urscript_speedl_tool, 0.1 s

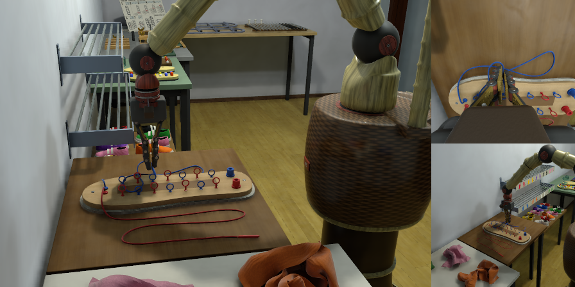R -172 505 1141, 1 100 0, 98 -1 21, 3. Camera 556, 0 37 93, 100 -1 0

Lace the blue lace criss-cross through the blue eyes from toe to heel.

speedl(in_tool([-0.007, -0.006, -0.006, -0.08, 0.04, 0.21]), a=5)
rq_move(255)
